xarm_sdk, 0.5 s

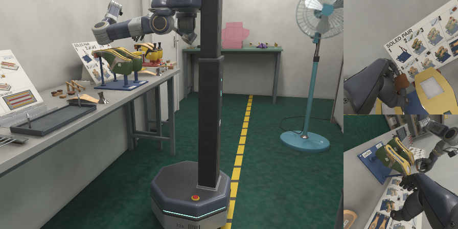R 464 -309 1123, 50 0 -86, 0 100 0, 70, tips 15 4 124, 21 89 125, 4 89 125, -13 90 122, -27 90 109. L 562 -37 1113, 0 -14 -99, -100 0 0, 23, tips 17 -21 107, 17 -72 108, 7 -45 64, -10 -42 57, -22 -41 52. Base. Camera -380 1421 1203, 31 -89 -32, -95 -32 -3
right.set_servo_cartesian([463.6, -308.8, 1122.9, 179.8, 30.3, -179.9])
right.set_gripper_position(620)
right.move_thumb(14.8, 4.1, 124.0)
right.move_index(21.1, 89.1, 125.4)
right.move_middle(4.5, 89.0, 125.4)
right.move_ring(-12.5, 89.9, 121.9)
right.move_little(-27.1, 89.6, 109.0)
left.set_servo_cartesian([561.5, -36.5, 1112.9, 179.8, -7.8, -89.8])
left.set_gripper_position(200)
left.move_thumb(16.7, -20.8, 106.6)
left.move_index(17.0, -71.9, 107.6)
left.move_middle(6.6, -44.9, 64.3)
left.move_ring(-9.8, -42.0, 57.1)
left.move_little(-21.8, -41.3, 52.0)
base.move(0.0, 0.0, 0.0)

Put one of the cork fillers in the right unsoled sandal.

right.set_servo_cartesian([463.8, -308.7, 1122.8, 179.9, 30.3, -179.9])
right.set_gripper_position(623)
right.move_index(21.1, 89.7, 125.3)
right.move_middle(4.5, 88.9, 125.4)
right.move_ring(-12.4, 90.5, 121.9)
right.move_little(-27.5, 91.5, 109.0)
left.set_servo_cartesian([527.7, -100.3, 1095.9, 179.8, -7.7, -89.9])
left.set_gripper_position(64)
left.move_thumb(16.5, -25.1, 105.5)
left.move_index(17.7, -67.0, 106.2)
left.move_middle(6.6, -45.0, 64.3)
left.move_ring(-9.9, -42.1, 56.8)
left.move_little(-21.3, -40.5, 52.7)
